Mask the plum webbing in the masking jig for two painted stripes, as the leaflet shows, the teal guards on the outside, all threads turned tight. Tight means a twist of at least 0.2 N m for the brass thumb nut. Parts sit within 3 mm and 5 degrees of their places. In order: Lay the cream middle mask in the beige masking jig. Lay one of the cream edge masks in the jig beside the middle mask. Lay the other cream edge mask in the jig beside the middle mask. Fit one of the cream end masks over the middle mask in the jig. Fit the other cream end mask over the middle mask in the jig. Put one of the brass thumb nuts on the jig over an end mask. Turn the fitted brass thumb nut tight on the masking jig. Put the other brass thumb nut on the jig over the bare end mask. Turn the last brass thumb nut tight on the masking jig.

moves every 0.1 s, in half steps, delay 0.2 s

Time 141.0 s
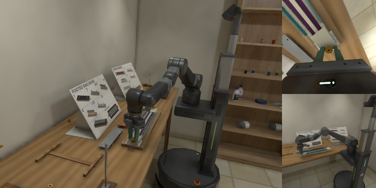C518 R497631465500600500569500428033e556544531

hold
hold
R502498502500508500500
R502498502500546500500
R502498502500588500500
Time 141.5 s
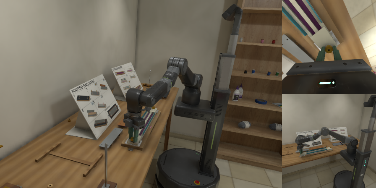C518 R497631465500600500569500428025e556543531

R502498502500608500500
R502498502500610500500
R502498502500610500500
R502498502500612500500
R502498502500612500500
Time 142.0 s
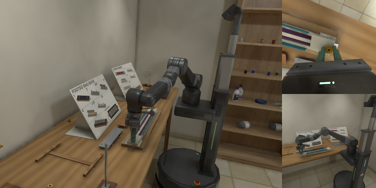C518 R497631465500600500502500400025e556543531

R502498502500610500500
R502498502500610500500
R502498502500612500500
R502498502500612500500
R502498502500612500500
